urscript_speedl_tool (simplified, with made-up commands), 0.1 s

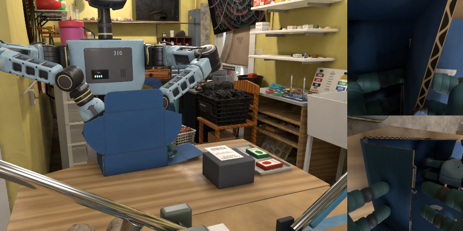R -211 296 935, 48 87 13, 79 -49 35, 39, tips 19 -27 112, 19 28 112, -19 28 112, -19 -28 112. L -55 419 992, 2 100 0, 92 -2 38, 0, tips 18 7 105, 19 -5 105, -19 -5 105, -19 7 105. Base. Camera 1290, 0 24 97, 100 1 0

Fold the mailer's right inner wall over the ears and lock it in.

right: speedl(in_tool([0.003, 0.021, 0.084, 0.48, -0.01, -0.03]), a=5)
right: rq_move(167)
right: set_thumb([0.000, 0.000, 0.000])
right: set_index([0.000, 0.000, 0.000])
right: set_middle([0.000, 0.000, 0.000])
right: set_ring([0.000, 0.012, -0.002])
left: speedl(in_tool([0.000, 0.000, 0.000, 0.00, 0.00, 0.00]), a=5)
left: rq_move(255)
left: set_thumb([0.000, 0.000, 0.000])
left: set_index([0.000, 0.000, 0.000])
left: set_middle([0.000, 0.000, 0.000])
left: set_ring([0.000, 0.000, 0.000])
set_base([0.000, 0.000, 0.00])
